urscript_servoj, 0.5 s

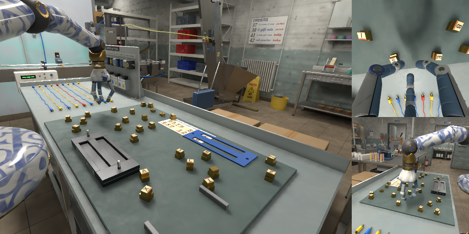R joints -52 67 -20 45 16 72 -106, 511 439 84, 0 -5 -100, -81 58 -3, 29, tips 0 -23 147, 19 11 146, -19 11 146. Torso joints 588. Base. Camera 207 -472 346, 61 71 -35, 77 -64 4
servoj([-0.9144, 1.1654, -0.3426, 0.7832, 0.2865, 1.2635, -1.8459])
rq_move(204)
set_thumb([0.000, -0.023, 0.147])
set_index([0.019, 0.011, 0.146])
set_middle([-0.019, 0.011, 0.146])
set_torso([0.588])
set_base([0.000, 0.000, 0.0000])

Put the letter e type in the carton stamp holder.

servoj([-1.0538, 1.0179, -0.3395, 1.0959, 0.2557, 1.1483, -1.7698])
rq_move(201)
set_index([0.019, 0.011, 0.147])
set_middle([-0.019, 0.011, 0.147])
